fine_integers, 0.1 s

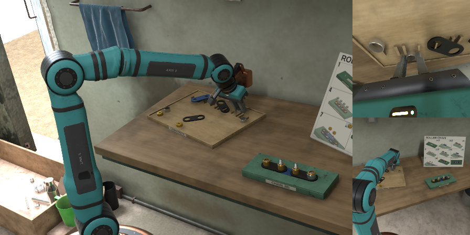R 684 -139 889, 41 5 -91, -13 99 0, 24. Camera -495 -1451 1809, 49 74 -46, 78 -61 -14
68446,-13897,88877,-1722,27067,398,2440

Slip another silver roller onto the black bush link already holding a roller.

68523,-13843,89347,-1725,27065,390,31
